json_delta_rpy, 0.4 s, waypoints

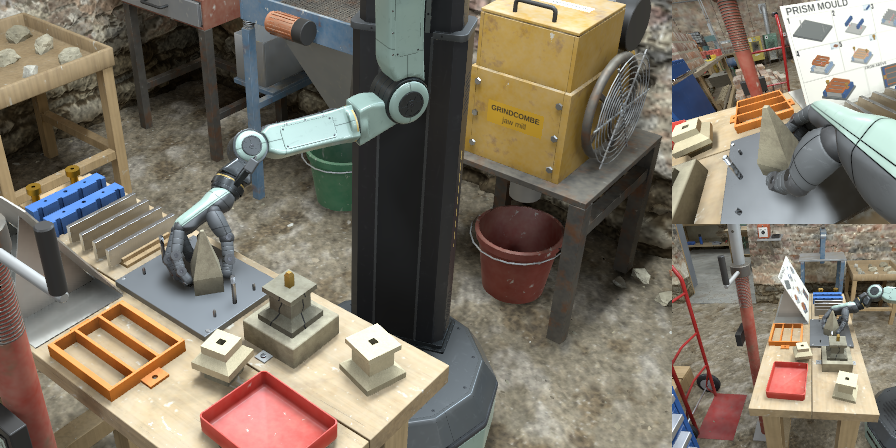R 511 -215 39, 56 41 -72, 58 -81 -1, 54, tips 21 19 149, 31 93 150, 8 92 150, -14 51 68. Camera 1648 457 1023, -78 -28 -56, -34 94 0

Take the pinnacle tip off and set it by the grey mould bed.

{"arm": {"position": {"x": -0.6, "y": -0.9, "z": 1.9}, "rotation": {"roll": 0.0, "pitch": 0.0, "yaw": 0.3}, "grip": 0.62, "thumb": {"thumb_x": -1.1, "thumb_y": -6.9, "thumb_z": 0.0}, "index": {"index_x": 0.0, "index_y": 8.2, "index_z": 0.0}, "middle": {"middle_x": 0.1, "middle_y": 14.1, "middle_z": 0.0}, "ring": {"ring_x": 0.1, "ring_y": -3.2, "ring_z": 10.8}}}
